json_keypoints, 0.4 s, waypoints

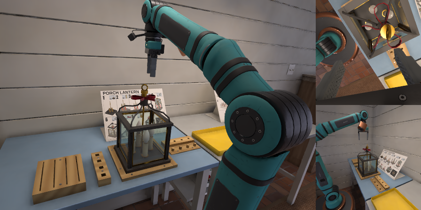R 458 -90 444, 0 0 -100, 86 -52 0, 80. Base. Camera -124 402 555, 69 -65 -31, -66 -74 7
{"arm": {"points": [457.8, -89.9, 564.2, 414.7, -63.7, 444.3, 500.6, -115.3, 444.0]}, "base": [0.0, 0.0, 0.000]}

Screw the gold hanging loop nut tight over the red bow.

{"arm": {"points": [428.6, -83.3, 579.2, 384.2, -59.9, 459.2, 473.0, -106.3, 459.1]}, "base": [0.0, 0.1, 0.000]}
